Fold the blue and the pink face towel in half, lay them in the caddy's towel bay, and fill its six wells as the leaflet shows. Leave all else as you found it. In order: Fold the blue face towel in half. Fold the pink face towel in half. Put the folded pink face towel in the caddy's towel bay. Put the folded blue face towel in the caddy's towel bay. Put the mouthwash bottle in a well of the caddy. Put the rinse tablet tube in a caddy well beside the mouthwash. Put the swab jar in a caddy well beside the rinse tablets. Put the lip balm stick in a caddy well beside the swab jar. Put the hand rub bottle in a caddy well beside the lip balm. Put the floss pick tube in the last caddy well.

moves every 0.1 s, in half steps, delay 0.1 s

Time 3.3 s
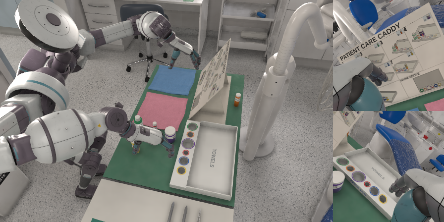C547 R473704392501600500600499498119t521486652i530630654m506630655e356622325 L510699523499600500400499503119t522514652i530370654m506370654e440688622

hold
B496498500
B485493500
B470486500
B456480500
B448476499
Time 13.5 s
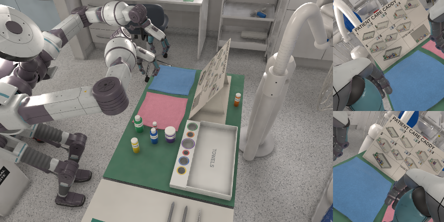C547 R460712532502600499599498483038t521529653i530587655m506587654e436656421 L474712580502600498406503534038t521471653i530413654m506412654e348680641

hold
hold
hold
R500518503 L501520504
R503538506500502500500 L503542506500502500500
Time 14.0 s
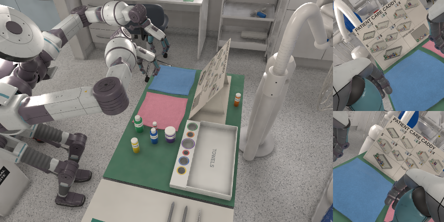C547 R461712533503600500599497483038t521529653i530587655m506587654e436656422 L474712581503600499406503534038t521471653i530413654m506412654e347679641

R504566510500504500500e503528517 L507570510499504501500
R506580514500506500500 L511586511499506501500
R504586513 L508592511
R503582509 L506586509500502500500
R501566501500502497500e501532510 L501566504
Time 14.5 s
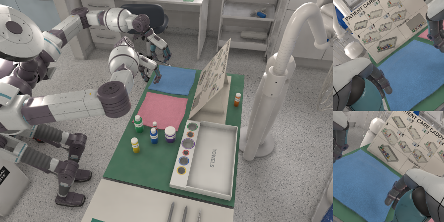C547 R462730536502600499598498480038t521529653i530587655m506587654e437665426 L475731584502600498407502537038t521471653i530413654m506412654e346682641

R499550501 L500550500
R499534501 L500534500
R500526500 L500526500
R500516500 L500514500
hold
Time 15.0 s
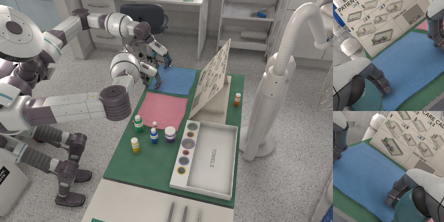C547 R462739536503600499598497479038t521528653i530587655m506587654e437671427 L476741584502600498407503537038t521471653i530413654m506413654e346684641

L500506500
Lt500500501
hold
Rt500503500i500497500m500497500 Lt500498500i500502500m500503500
Rt500504500i500495500m500496500 Lt500495500i500504500m500504500
Rt500505500i500495500m500495500 Lm500505500
Ri500494500m500495500 Lt500495500i500504500m500505500
Rt500506500i500493500m500495500 Lt500494500i500505500m500505500
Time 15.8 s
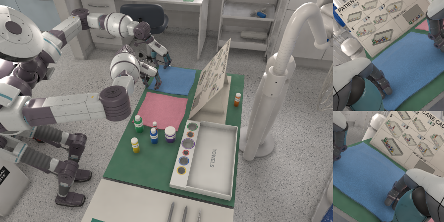C547 R462739536503600500598497479035t521529653i530585655m506585655e437671427 L475741584502600499407503537035t521470654i530415654m506415654e346684641

R501510499i500492500m500495500 Lt500494500m500505500
Rt500507500i500497499m500494500 L501508501t500493499i500505500m500505500
Rt500507499m500494499 Lt500491499i500505500m500506500
Rt500507499m500493499 Li500506500m500506500
Rt500507499m500493499 Lt501494500i500506500m500506500
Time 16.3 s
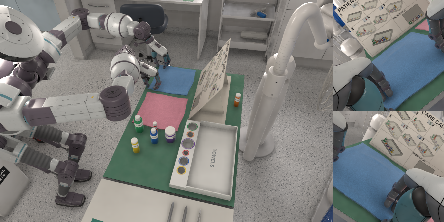C547 R462739536504600500598496479026t521534654i530582655m506580655e437671427 L475741584502600499407503537024t521465654i530420655m506421655e346684641

Lt500495500i500507499m500501499
Rt500507500m500499500 L499508501501500501500t500495500i500508499
Rt500506500 Lt500495500i500508499
Rt500507499m500500499 Lt500494500i500505500
Rt500508499 Lt500494500i500502499
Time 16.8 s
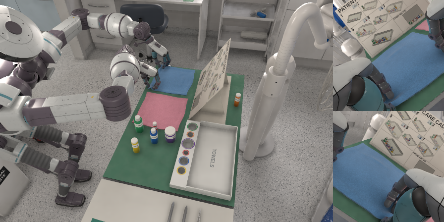C547 R462739536503600500598497479021t521538654i530581655m506577655e437671427 L476741583503600499407503537012t521457654i530426656m506423655e346684641

Rt500509499 Lt500494500
Lt500494500
Rt500509499 Lt500493499
Rt500510499 Lt500495498i500505498
Rt500510499 Lt501491496i500510497m500504499
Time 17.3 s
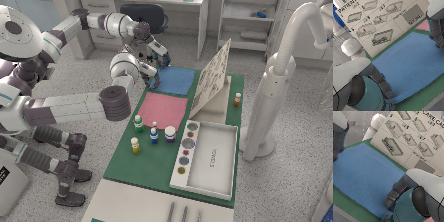C547 R461739536503600500598497480018t521540655i530581655m506577654e437671427 L475741584503600499407503537005t521449654i530425656m506422655e346684641

Rt500512498 Lt502486494i500513496m500505498
Rt500514498 Lt502485495i500513496m500505498
Rt501512497i500497500m500499500
Rt501516495i500493498m500497499
Rt502520493i500490497m500495498 Lt501487495
